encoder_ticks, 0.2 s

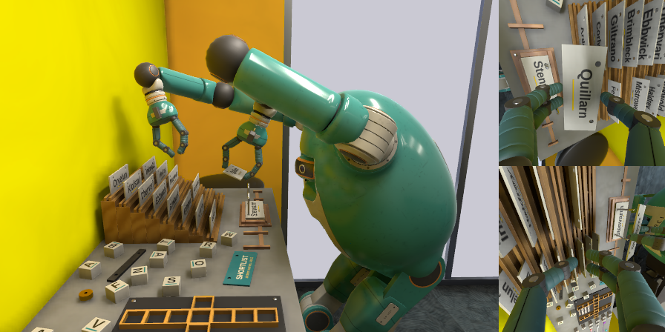R joints 121 48 -69 69 119 -107 -119, 528 -85 207, -32 17 -93, -94 8 34, 12, tips 0 -15 146, 12 14 147, -12 14 146. L joints 145 30 -85 123 -88 84 113, 347 -66 151, 42 1 -91, 89 -20 41, 55, tips 0 36 145, 12 -35 147, -12 -35 147. Torso joints 384. Base. Camera 367 946 414, -5 -97 -24, -100 6 -1
3426,2598,1263,2830,3400,833,689,12,0,-15,146,12,14,147,-12,14,146,3695,2386,1086,3449,1041,3004,3335,55,0,36,145,12,-35,147,-12,-35,147,384,0,0,2048

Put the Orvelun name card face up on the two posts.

3463,2576,1235,2814,3332,872,666,11,0,-15,146,12,14,146,-12,13,146,3673,2390,1102,3430,1089,2995,3326,53,0,36,145,12,-35,147,-12,-35,147,385,0,0,2048
